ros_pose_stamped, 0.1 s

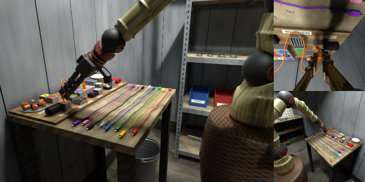R 707 225 85, 70 15 -70, -18 98 3, 11. Base. Camera 191 737 310, 37 -87 -31, -92 -39 0
pose: {position: {x: 0.7066, y: 0.2247, z: 0.0853}, orientation: {x: -0.078, y: 0.919, z: 0.046, w: 0.383}}
gripper: {position: 0.0107}
base: {forward: 0.0000, left: 0.0000, turn_left: 0.000}

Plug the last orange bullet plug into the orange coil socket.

pose: {position: {x: 0.7066, y: 0.2240, z: 0.0844}, orientation: {x: -0.078, y: 0.919, z: 0.046, w: 0.383}}
gripper: {position: 0.0001}
base: {forward: -0.0001, left: 0.0000, turn_left: 0.000}
